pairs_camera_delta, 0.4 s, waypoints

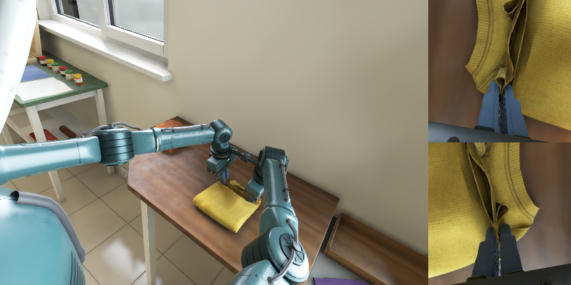R 130 185 793, -13 67 73, 63 -51 58, 5. L 37 133 848, 9 79 61, -64 52 -57, 4. Base. Camera 614, 12 -82 -56

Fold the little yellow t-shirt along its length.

R: position x=+1 y=+0 z=+0 grip=+21 | L: rotation rx=+0.6 ry=+0.2 rz=-0.3 grip=+22 | base forward=+1 left=+0 turn_left=+0.0
